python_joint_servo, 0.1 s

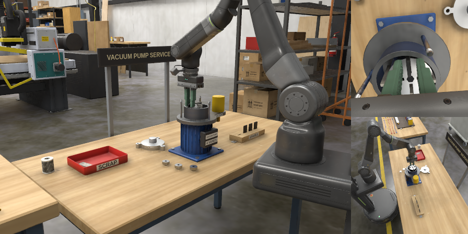R joints 10 37 86 0 57 -85, 537 -148 227, 0 0 -100, 97 -26 0, 20. Torso joints 474. Base. Camera -97 1036 514, 50 -83 -25, -86 -51 0
arm.servo_j([0.170, 0.647, 1.495, 0.002, 1.003, -1.477])
arm.gripper.move(0.020)
torso.move(0.474)
base.move(0.000, 0.000, 0.000)

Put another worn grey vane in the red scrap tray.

arm.servo_j([0.179, 0.632, 1.485, 0.002, 1.029, -1.487])
